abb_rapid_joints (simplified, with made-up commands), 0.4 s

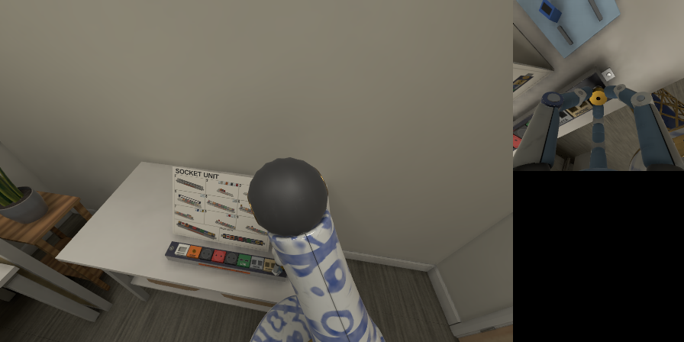R joints -56 31 -35 140 53 21 129, 331 119 71, 1 0 -100, -90 -43 0, 21, tips 0 -19 146, 17 8 146, -16 9 146. Torso joints 582. Base. Camera 22 165 812, 72 12 -69, 16 -99 0
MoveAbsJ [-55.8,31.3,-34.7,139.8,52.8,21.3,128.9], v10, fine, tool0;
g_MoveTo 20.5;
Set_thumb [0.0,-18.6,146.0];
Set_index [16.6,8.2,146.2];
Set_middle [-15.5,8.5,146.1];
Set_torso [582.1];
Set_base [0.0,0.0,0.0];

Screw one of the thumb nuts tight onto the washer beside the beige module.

MoveAbsJ [-64.3,35.7,-44.3,139.3,60.9,27.2,163.6], v100, fine, tool0;
g_MoveTo 5.5;
Set_thumb [0.0,-8.2,141.4];
Set_index [2.8,0.8,139.3];
Set_middle [-4.0,0.3,139.4];
